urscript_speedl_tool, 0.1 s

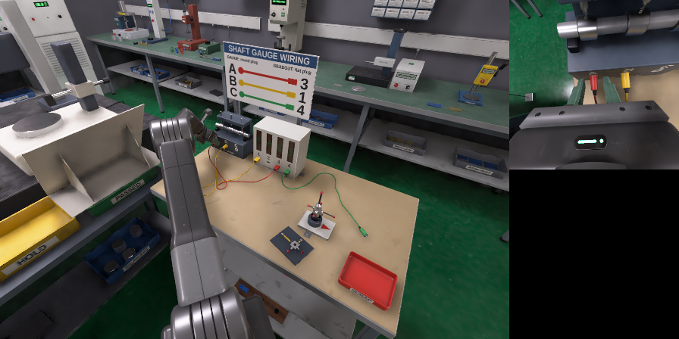R -196 627 963, 33 80 50, 83 0 -55, 34. Base. Camera 681, 0 64 77, 100 0 0

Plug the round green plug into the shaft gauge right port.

speedl(in_tool([0.023, 0.023, -0.085, -0.05, 0.00, 0.07]), a=5)
rq_move(176)
set_base([0.000, 0.000, 0.00])
